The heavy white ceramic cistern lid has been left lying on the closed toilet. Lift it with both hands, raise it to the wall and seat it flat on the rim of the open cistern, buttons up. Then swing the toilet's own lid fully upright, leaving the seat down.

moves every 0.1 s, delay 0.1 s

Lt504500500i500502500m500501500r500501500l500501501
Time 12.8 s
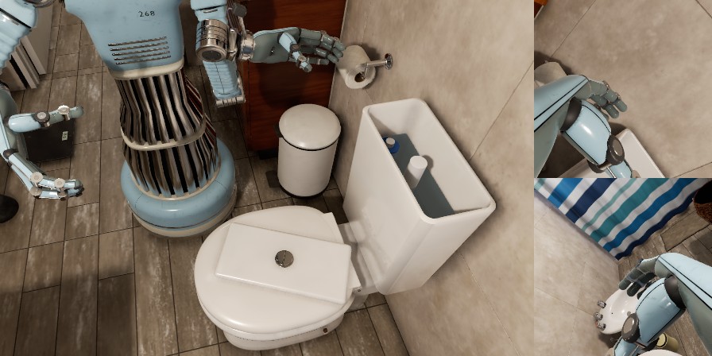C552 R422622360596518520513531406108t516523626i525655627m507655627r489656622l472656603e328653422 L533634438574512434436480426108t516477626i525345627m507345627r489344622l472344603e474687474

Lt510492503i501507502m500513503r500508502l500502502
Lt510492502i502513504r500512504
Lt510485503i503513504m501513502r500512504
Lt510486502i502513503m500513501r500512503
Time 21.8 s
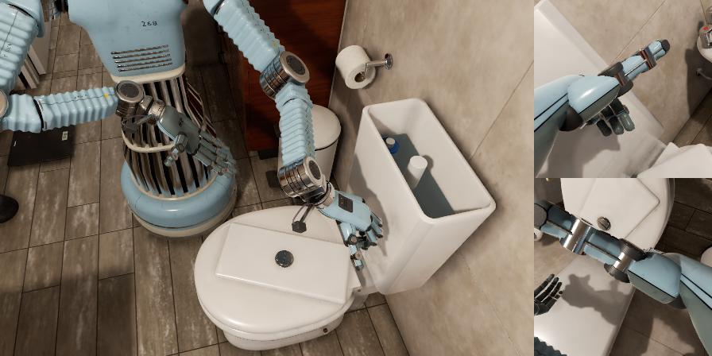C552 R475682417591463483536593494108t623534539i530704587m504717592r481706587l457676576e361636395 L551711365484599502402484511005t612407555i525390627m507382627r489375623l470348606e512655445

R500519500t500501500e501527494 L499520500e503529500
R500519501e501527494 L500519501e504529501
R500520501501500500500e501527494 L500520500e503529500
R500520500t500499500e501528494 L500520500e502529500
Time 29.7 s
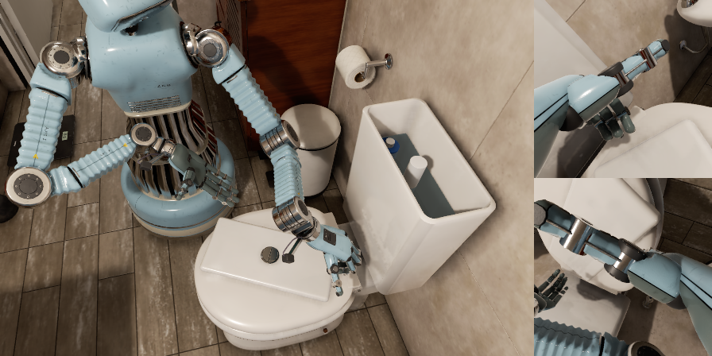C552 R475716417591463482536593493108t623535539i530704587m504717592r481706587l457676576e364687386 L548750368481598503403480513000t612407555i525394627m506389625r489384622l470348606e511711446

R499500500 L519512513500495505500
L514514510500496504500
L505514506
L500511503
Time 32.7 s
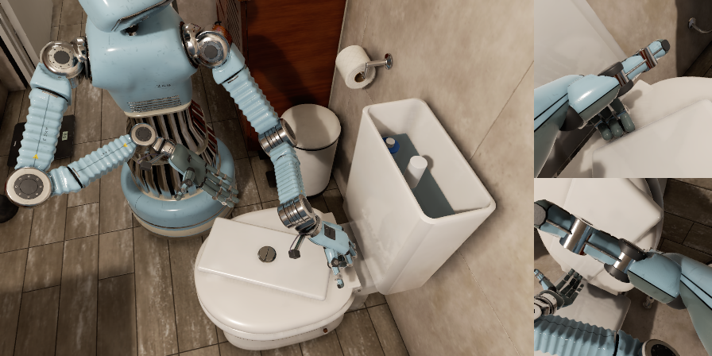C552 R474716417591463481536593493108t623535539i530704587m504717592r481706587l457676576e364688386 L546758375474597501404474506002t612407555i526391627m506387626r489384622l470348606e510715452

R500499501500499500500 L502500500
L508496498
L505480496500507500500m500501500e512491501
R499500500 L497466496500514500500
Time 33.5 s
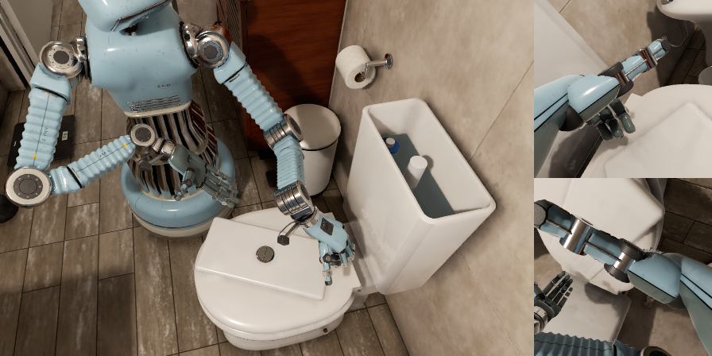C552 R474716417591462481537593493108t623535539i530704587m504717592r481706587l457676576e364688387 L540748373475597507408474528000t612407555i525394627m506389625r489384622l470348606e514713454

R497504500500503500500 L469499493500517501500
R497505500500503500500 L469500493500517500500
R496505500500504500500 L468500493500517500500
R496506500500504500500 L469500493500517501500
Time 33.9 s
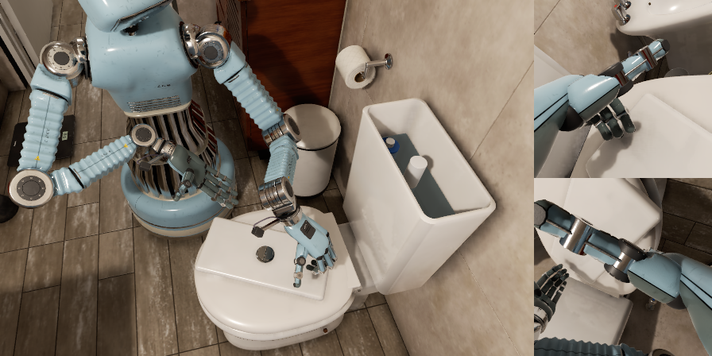C552 R473718417590462478537593491108t623535539i530704587m504717592r481706587l457676576e364691388 L527748370478597514418474551000t612407555i525394627m506389625r489384622l470348606e513715456

R497506500500503500500 L470499493500517501500
R498506500500503500500 L469499493500517501500e501499499
R497506500500504500500 L469500493500517501500
R497505500500504500500 L470500493500517500500
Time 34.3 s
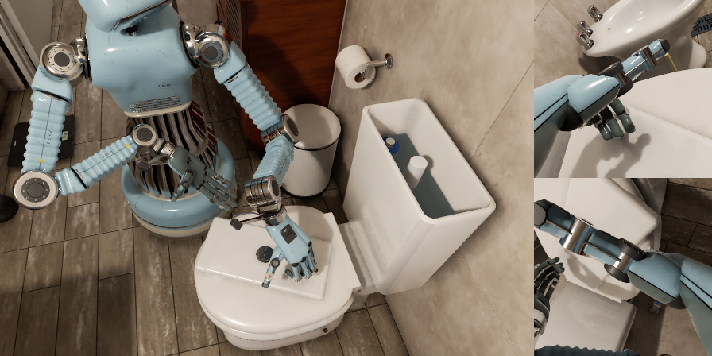C552 R472721417589462473536593489108t623535539i530704587m504717592r481706587l457676576e363695390 L514748367482597519435474571000t612407555i525394627m506389625r489384622l470348606e513715457

R498506500500503500500 L470499493500517500500
R498506500500503500500 L469499494500516501500
R498506500 L469499494500516501500
R498508499500501500500 L470501494500517501500
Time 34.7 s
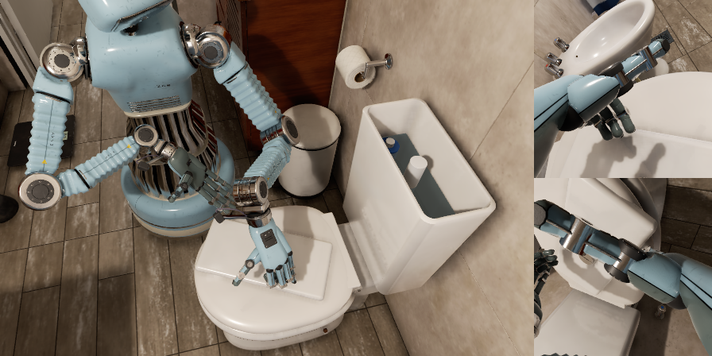C552 R471723417587462469535593487108t623535539i530704587m504717592r481706587l457676576e363699393 L500748364488596523455474585000t612407555i525394627m506389625r489384622l470348606e512715455

R499507498 L472506494500517501500
R499506498 L475512495500516500500
R499505499 L484516497499513500500
R499503499 L494516499499509501500
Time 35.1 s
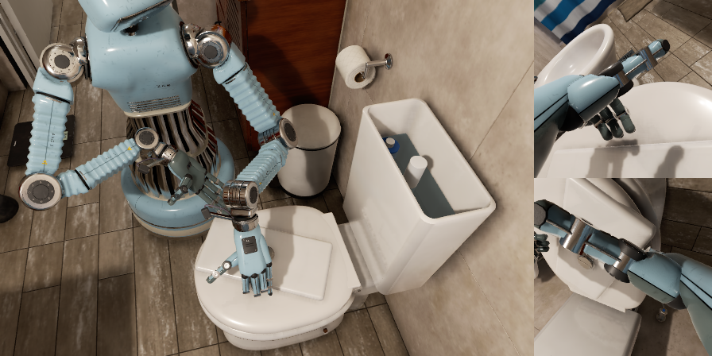C552 R470726416587462468535593487108t623535539i530704587m504717592r481706587l457676576e362700394 L488751361494596526479473594000t612407555i525394627m506389625r489384622l470348606e510715453

L499510501500505501500
R500500500
hold
L500500500
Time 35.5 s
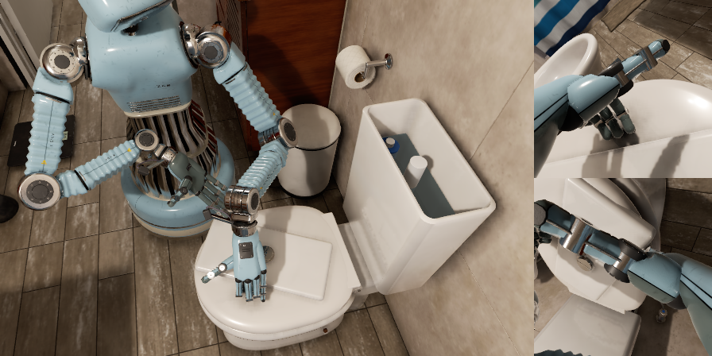C552 R470727415587462468535593487108t623535539i530704587m504717592r481706587l457676576e362700394 L486755361496596526488473596000t612407555i525394627m506389625r489384622l470348606e511716454

hold
hold
hold
R500500501
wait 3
L500501500
L500503500
L500505501
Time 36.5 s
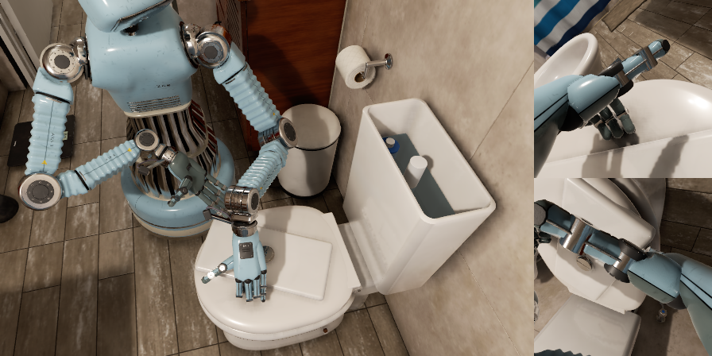C552 R470727416587462468535593487108t623535539i530704587m504717592r481706587l457676576e362701394 L486756361496596526487474596000t612407555i525394627m506389625r489384622l470348606e511716454

L500506501
L500506500
L500505500
L500505500
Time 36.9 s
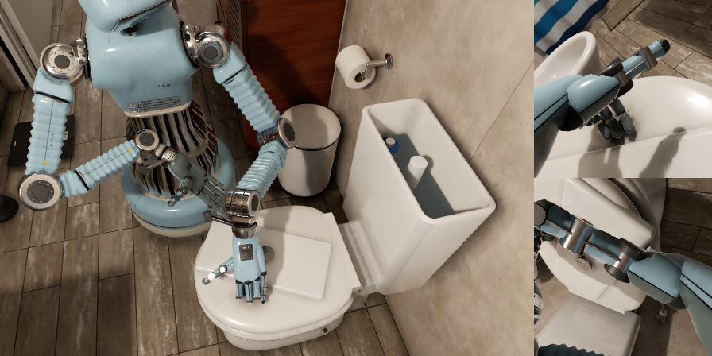C552 R470727416587462468535593487108t623535539i530704587m504717592r481706587l457676576e362701394 L486758361496596526487474596000t612407555i525394627m506389625r489384622l470348606e510717455

L500506501i500499500
L500499501
Lm500498501
hold
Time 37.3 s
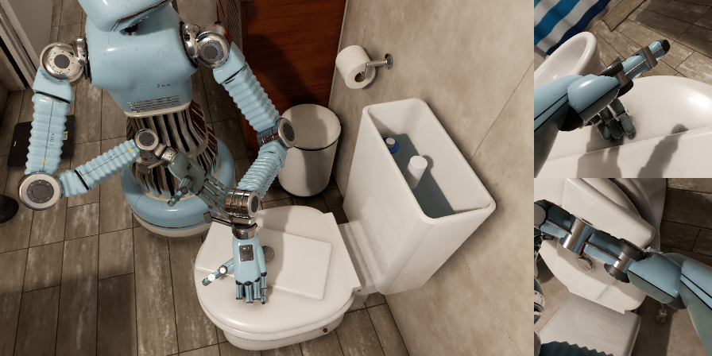C552 R470727416587462468535593487108t623535539i530704587m504717592r481706587l457676576e362701394 L486758361496597526487474596000t612407555i525394626m506390625r489384622l470348606e510717455

hold
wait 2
R495502497 L497500504500500499500
R491504492 L496500506
R490503489500501500500 L499500506
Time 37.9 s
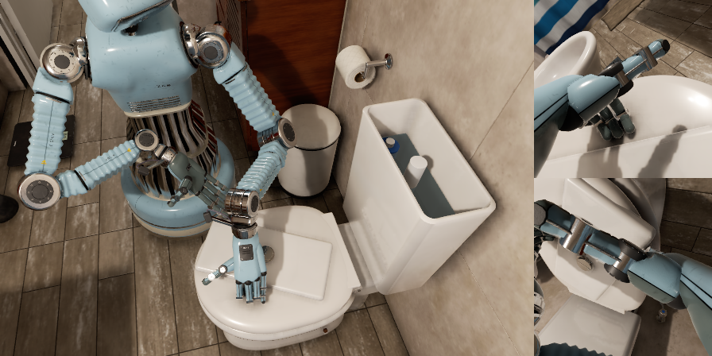C552 R470728415587462468535593487108t623535539i530704587m504717592r481706587l457676576e361700394 L486758361496597526487474596000t612407555i525394627m506389625r489384622l470348606e510717455

R490502487499501499500 L506501504500499500500
R484501483499502497500 L514501498499497500500
R478502477498504496500i499501500m504501500 L521500492500496500500
R476502474496505496500m511500501 L527500490500495499500m500501500
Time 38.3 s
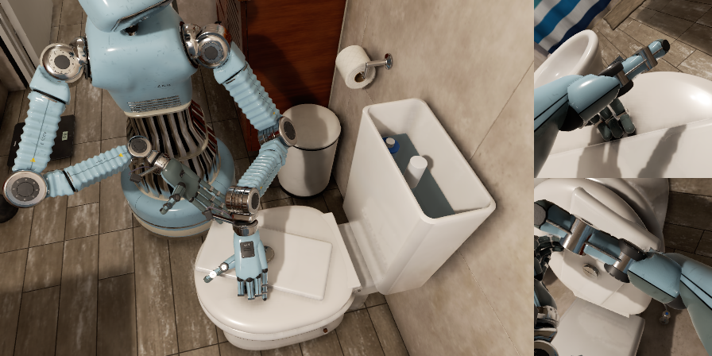C552 R465729410585460466538592487108t623535539i529704587m499717592r481706587l457676576e352697394 L488758362496597525485475596000t612407555i525394627m506388625r490383622l470348606e511717457

R477503473496506497500i499501499 L528501491500494499500
R479503470495506497500i500503494m511499501 L528501493500493500500m500502500
R481503469495506496500i500503494m511500499 L527501495500493500500i499502500
R484504467495506496500m511500499 L525501496500494499500m500501500
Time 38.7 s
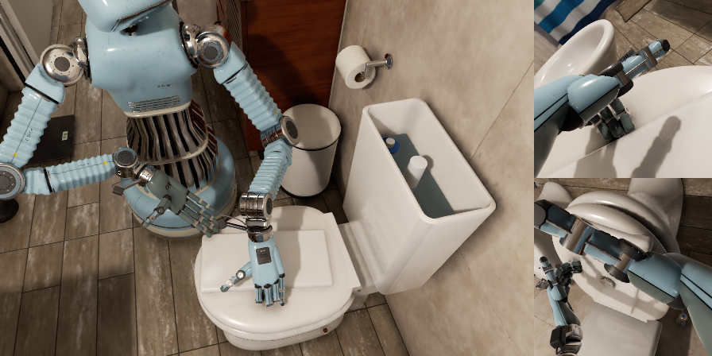C552 R455729398580453462543588482108t623535539i529704589m502718592r481706587l457676576e340694398 L499758358494597524478475594001t612407555i525392627m506388625r490384622l470348606e512715455

R486504466495506496500m511499501e490497505 L524501498500494499500
R489505464494507496500m511498502 L523501500500493499500
R493505464494507496500m510497504 L523501501500493499500
R497505464494507496500m509496506 L522501504500493499500
